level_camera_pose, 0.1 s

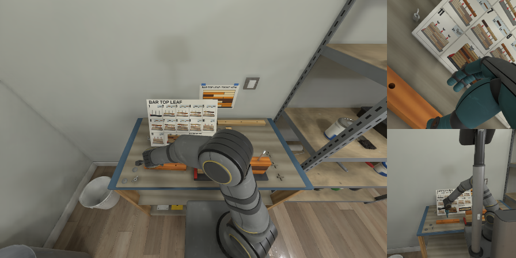R -159 609 355, 0 100 0, 4 0 100, 54, tips 13 6 105, 18 72 105, 3 72 105. Base. Head 0 47. Camera 712, 0 73 68, 100 0 0
R460652339500600500504500600054t500500500i500500500m500500500 B500500500 E500500

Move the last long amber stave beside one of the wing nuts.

R459660338500600500504500600054
